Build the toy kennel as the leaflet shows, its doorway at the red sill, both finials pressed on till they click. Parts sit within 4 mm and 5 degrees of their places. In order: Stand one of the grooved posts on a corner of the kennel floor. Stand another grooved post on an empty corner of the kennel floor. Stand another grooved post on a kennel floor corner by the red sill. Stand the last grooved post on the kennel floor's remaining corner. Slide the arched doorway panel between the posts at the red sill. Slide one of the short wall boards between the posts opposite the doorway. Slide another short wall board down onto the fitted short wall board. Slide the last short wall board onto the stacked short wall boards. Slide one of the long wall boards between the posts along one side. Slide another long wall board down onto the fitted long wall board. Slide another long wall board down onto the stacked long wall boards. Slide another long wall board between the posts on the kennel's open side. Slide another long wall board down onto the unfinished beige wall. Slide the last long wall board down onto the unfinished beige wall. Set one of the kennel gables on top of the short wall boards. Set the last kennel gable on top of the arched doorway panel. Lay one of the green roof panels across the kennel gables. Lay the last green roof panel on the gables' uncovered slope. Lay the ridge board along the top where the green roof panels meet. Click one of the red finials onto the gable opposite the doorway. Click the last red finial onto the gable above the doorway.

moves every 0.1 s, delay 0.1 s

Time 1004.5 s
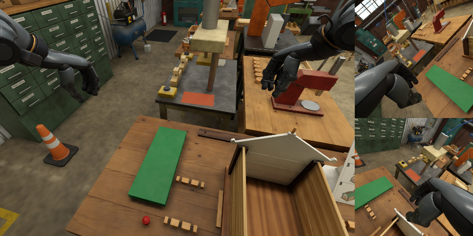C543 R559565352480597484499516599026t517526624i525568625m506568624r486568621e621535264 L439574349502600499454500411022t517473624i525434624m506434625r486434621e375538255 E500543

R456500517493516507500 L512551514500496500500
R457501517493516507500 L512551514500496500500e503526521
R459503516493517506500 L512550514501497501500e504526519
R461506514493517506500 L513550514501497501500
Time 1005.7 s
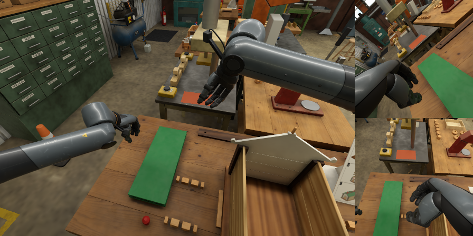C543 R521591365441579484553553566026t517526624i525568625m506568624r486568621e603551294 L455639368501600500468500405022t517473624i525434624m506434625r486434621e389579278 E500543

R491547502493517506500 L510548513501496500500
R491547502493516506500 L509546512501497500500
R492547502493516506500 L506543509500498500500
R492547502493516506500e493521502 L503537506500498500500e517517504
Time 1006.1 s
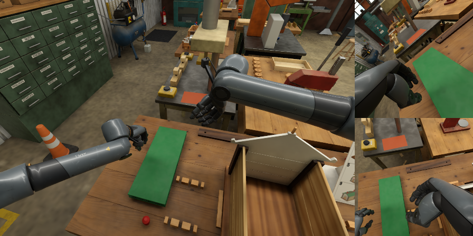C543 R517612367431572491562564545026t517526624i525568625m506568624r486568621e600562296 L460660373501600500472500404022t517473624i525434624m506434625r486434621e399591281 E500543

R492547502493517506500e491521502 L500531503e513513502
R492547502493517506500e490523502 L499525501
R491547502493516507500 L499514500
R491547502493516507500
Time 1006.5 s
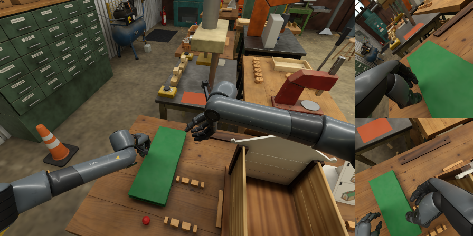C543 R513632368424565502564574522026t517526624i525568625m506568624r486568621e596572296 L461673374501600500474500403022t517473624i525434624m506434625r486434621e403596281 E500543

R492547502493517506500 L500500500
R492547501493517506500
R492546501493515505500
R492545501494513505500e482521500
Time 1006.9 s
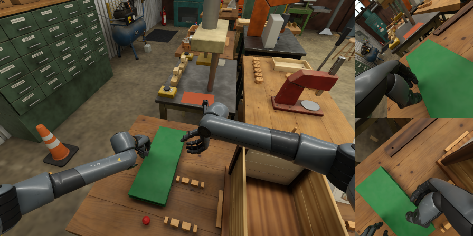C543 R509653369420558514559581498026t517526624i525568625m506568624r486568621e589584296 L461673374501600500474500403022t517473624i525434624m506434625r486434621e403596281 E500543

R494542501496510503500
R497537501498506502500
R499532500
R501525500500501500500
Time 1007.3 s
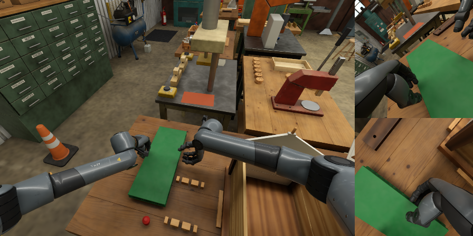C543 R507670370419555521554583487026t517526624i525568625m506568624r486568621e582591295 L461673374501600500474500403022t517473624i525434624m506434625r486434621e403596281 E500543

R501514499
R500504500
R500500500
hold
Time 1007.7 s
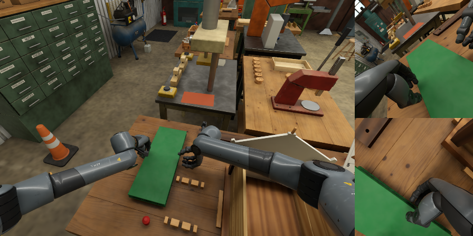C543 R507676370420556521554583486026t517526624i525568625m506568624r486568621e581593295 L461673374501600500474500403022t517473624i525434624m506434625r486434621e403596281 E500543

L500501500
L499508500
L499516500
L500517500
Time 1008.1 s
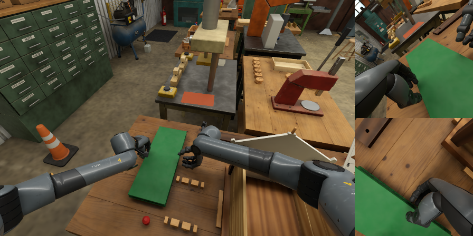C543 R507675370420556521554583487026t517526624i525568625m506568624r486568621e581593295 L460676375501600500474500403022t517473624i525434624m506434625r486434621e405597281 E500543

L501515500
L499512500
L497509500
L496508500
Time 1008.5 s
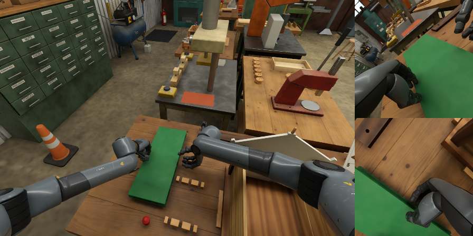C543 R507675370420556521554583487026t517526624i525568625m506568624r486568621e581593295 L460681375501600500474500404023t517473624i525434624m506434625r486434621e407599282 E500543

R499501501 L495509500
R492502503
R485504505
R479506505
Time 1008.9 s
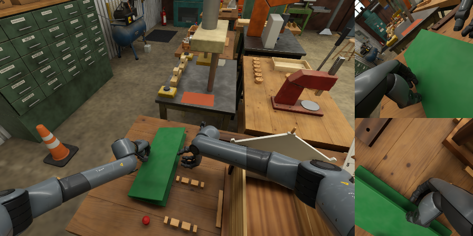C543 R504676371420556521554583487026t517526624i525568625m506568624r486568621e577593296 L459683375501600501474501404022t517473624i525434624m506434625r486434621e407600281 E500543

R476506506 Li500500501
R476506506
R479506506 Li500499501
R484505505e480499505
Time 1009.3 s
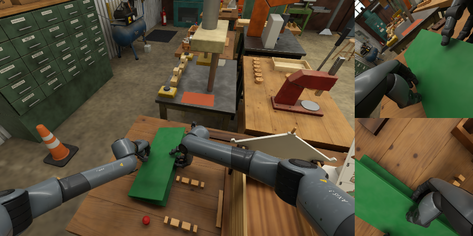C543 R494679373420556521554583487026t517526624i525568625m506568624r486568621e567595298 L459682375501600501474501404022t517473624i525435625m506434625r486434621e407600281 E500543

R488504504e486498504 L499504499
R494502502e493499502
hold
Li500498500
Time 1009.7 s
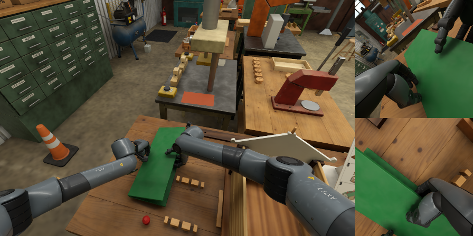C543 R491680374420556521554583487026t517526624i525568625m506568624r486568621e563594299 L459682376502600501474501404022t517473624i525435625m506434625r486434621e407600281 E500543

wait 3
R500501501
Li500498501
hold
hold
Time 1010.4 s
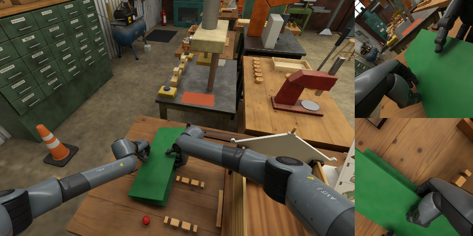C543 R491680374420556521554583487026t517526624i525568625m506568624r486568621e563594299 L459682376501600501474501403022t517473624i525435625m506434625r486434621e407600281 E500543

Rt500505500i500495500m500496500r500495500
hold
Rt500505500i500495500m500496500r500495500
Rt500504500i500495500m500495500r500495500 Li500497501
Rt500504500i500495500r500495500
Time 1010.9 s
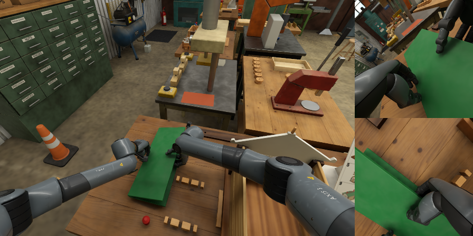C543 R491680374420556521554583487015t517531624i525562625m506563624r486562621e563594299 L459682376501600501474501403022t517473624i525435625m506434625r486434621e407600281 E500543

Rt500504500i500495500m500495500r500495500
Rt500504500i500495500m500495500r500497500 Li500497500
Rt500504500i499494500m500495500r500501500
Rt500499500i500500499m500495500
